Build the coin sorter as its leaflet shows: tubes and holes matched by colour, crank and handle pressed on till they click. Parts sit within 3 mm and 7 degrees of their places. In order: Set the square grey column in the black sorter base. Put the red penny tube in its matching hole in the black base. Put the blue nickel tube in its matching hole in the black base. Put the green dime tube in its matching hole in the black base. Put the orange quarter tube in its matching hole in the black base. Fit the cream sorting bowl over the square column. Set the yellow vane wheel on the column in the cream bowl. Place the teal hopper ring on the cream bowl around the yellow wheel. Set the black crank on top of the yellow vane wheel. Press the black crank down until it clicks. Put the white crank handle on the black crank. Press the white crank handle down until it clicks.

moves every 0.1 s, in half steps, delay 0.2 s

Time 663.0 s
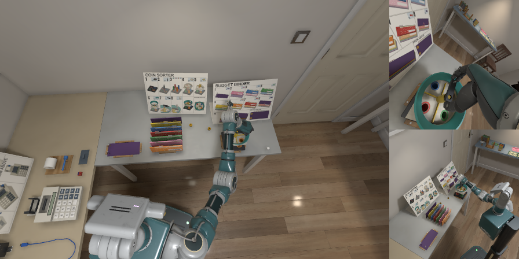C562 R573745376502600500600498504062t515505624i524582625m506582625r490543556l478541551e537719294

R498460499t500497500i500507500r500497503l501497503e509476509
R496474498t500500501r500498506l500499504
Rt500502500l500499503
Rr500500503l500501504
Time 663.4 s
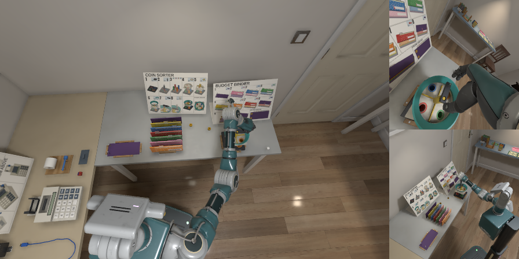C562 R573738376502600500600498504072t515502624i524589625m506589625r490540558l478539553e538715295

Rr500500502
Rt500503500i500497500m500497500r500500504l501500504
R496498498500494500500t500508500i500492500m500492500
R496498498498486499500t500513500i500488500m500488500
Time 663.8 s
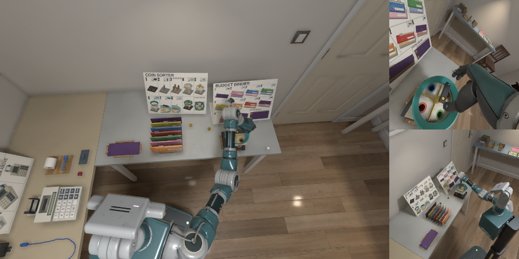C562 R573738376502600500600498504071t515504624i524590625m506589625r490540563l478540557e539715295

R496498495499476497500t500512500i500488500m500488500
R495498493501468498500t500506500i500494500m500493500
R495498493501466498500t500510499i499495499m500495499r500500499l500500499
R495498493501464498500t500499500i500498500m500498500r500500501l500499500
